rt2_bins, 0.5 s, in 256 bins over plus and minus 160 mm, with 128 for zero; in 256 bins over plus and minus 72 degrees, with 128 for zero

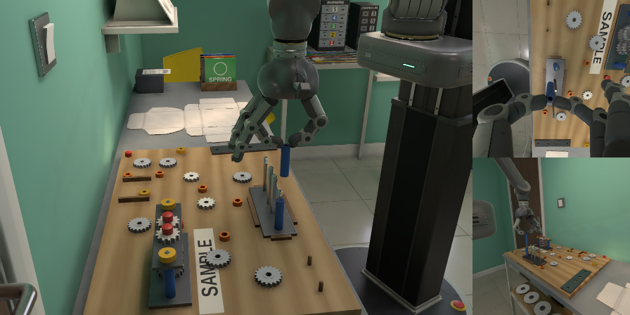R 519 109 196, 0 1 -100, 92 -39 0, 10, tips 0 -19 158, 30 99 174, 0 14 161, -30 99 174. Base. Camera 1016 761 555, -46 -78 -43, -86 51 0

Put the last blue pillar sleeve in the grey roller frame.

0 106 52 124 128 128 128 255 128 128 128 128 124 130 128 128 128 128 124 130 128 128 128
